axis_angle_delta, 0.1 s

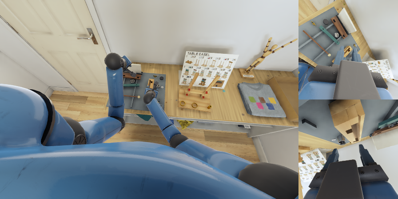R 604 95 844, 78 3 -62, 6 99 12, 66. L 580 267 1076, 64 7 -77, 62 -63 46, 27. Base. Camera 94 14 1593, 47 10 -88, 21 -98 0

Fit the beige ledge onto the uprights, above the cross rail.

right position: -0.1 2.0 -0.1; rotation: -0.61 -0.52 0.61 7.8
left position: 0.0 0.0 0.0
base: 0.0 0.0 0.0
